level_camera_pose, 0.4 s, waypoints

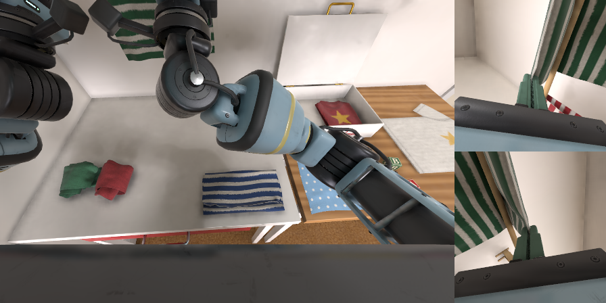R -62 6 356, -4 -64 77, 5 -77 -64, 2. L -265 3 346, -5 -64 76, -5 77 64, 2. Base. Head 0 55. Camera 659, 0 82 57, 100 0 0
R485502339496436577505423436002 L434501336495436576495577564002 B500500500 E500500

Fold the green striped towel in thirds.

R485489338496435576505424435000 L434489335495435576495576565000 E500499
